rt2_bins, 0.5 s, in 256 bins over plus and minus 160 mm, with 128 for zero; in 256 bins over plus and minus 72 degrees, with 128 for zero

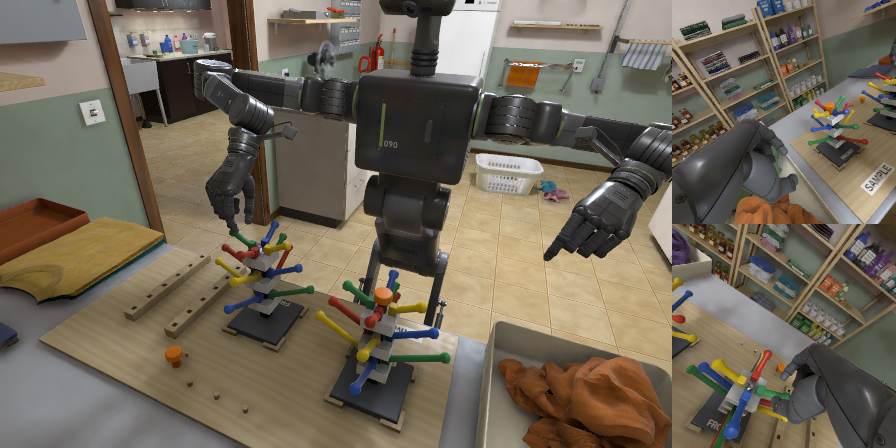R 444 -239 267, 3 10 -99, 100 -3 3, 14, tips 15 27 124, 15 68 125, 7 43 74, -10 40 66, -21 39 59. L 361 325 313, 15 -39 -91, -93 26 -26, 18, tips 15 -24 124, 16 -70 125, 6 -44 74, -10 -40 66, -22 -39 60. Base. Camera 959 189 644, -80 -34 -50, -40 92 2

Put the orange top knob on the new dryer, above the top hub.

0 128 128 128 128 128 128 5 129 97 127 134 157 127 126 173 170 128 128 128 128 128 128 128 128 128 128 128 128 208 128 128 128 128 128 128 128 128 128 128 128 128 128 128 128 128 128 128
